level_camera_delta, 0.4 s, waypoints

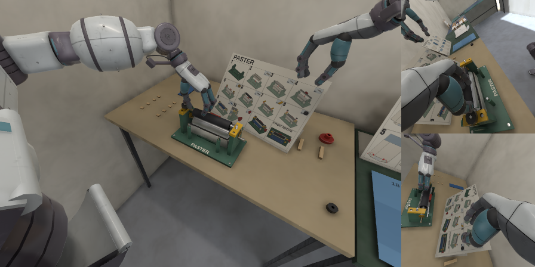R 340 234 486, -2 100 2, -43 -2 90, 34, tips 21 31 153, 34 85 155, 9 85 154. L -18 391 536, -1 100 0, -92 -1 40, 47, tips 15 -28 152, 34 -95 154, 9 -95 155. Base. Head 47 45. Camera 1349, 0 71 71, 100 0 0

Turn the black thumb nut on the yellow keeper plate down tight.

R499500501500502499501t499499500i500501500m500500500 L475500520500499499507t509507501m500500500 B500500500
